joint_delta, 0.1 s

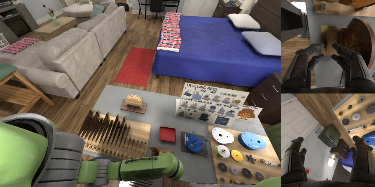R joints 80 -2 51 79 147 105 14, 179 -760 276, 11 -63 -77, 63 64 -44, 126, tips 18 -74 147, 18 74 147, -18 74 147, -18 -74 147. L joints -74 -22 31 98 123 132 23, 198 -96 60, 14 0 -99, 99 0 14, 19, tips 18 18 146, 18 -18 146, -18 -18 147, -18 18 147. Torso joints 838. Base. Head 12 52. Camera 104 13 822, 60 13 -79, 21 -98 0

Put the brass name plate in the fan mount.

Rt500500500i500500500m500500500r500500500 L505497491505514488506498t500499500i500502500m500503499r500497499 B500500500 E500500
